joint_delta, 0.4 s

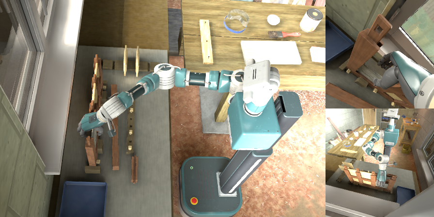R joints 80 13 -64 67 47 -79 40, 714 18 200, -1 0 -100, 99 12 -1, 44, tips 15 17 124, 21 76 126, 4 76 125, -13 77 122, -28 79 109. Torso joints 679. Base. Camera 559 686 1615, -10 -49 -86, -99 3 10

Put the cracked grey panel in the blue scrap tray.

R486502495506485511512490t500505500i500494500m500495500r500494500l500496500 B500500500
